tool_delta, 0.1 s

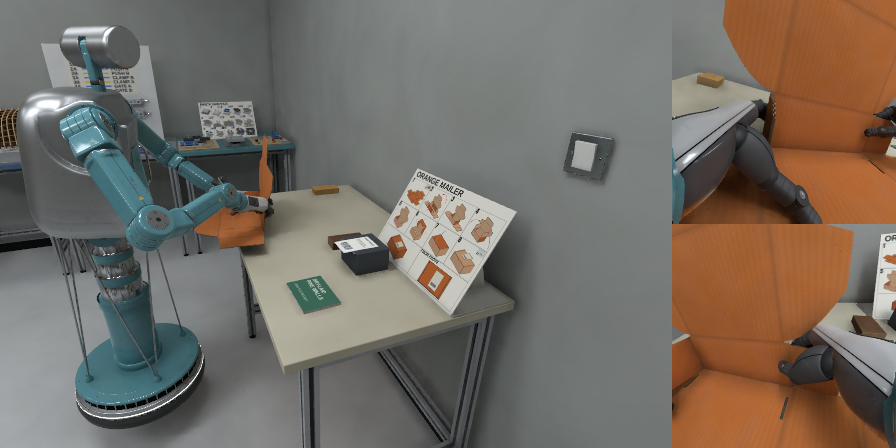R -285 515 1289, -16 72 68, 97 -1 24, 0, tips 18 61 117, 20 72 125, 4 72 124. L -339 564 1451, 46 41 -79, -89 17 -43, 96, tips 15 35 108, 22 -130 107, 4 -130 108. Base. Camera 1366, 0 40 92, 100 -1 0

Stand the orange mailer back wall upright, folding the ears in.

R498508510506504495500t502513492i500480494m500493498 L493503508503500504500t484492503i500500500m500500500 B500500500
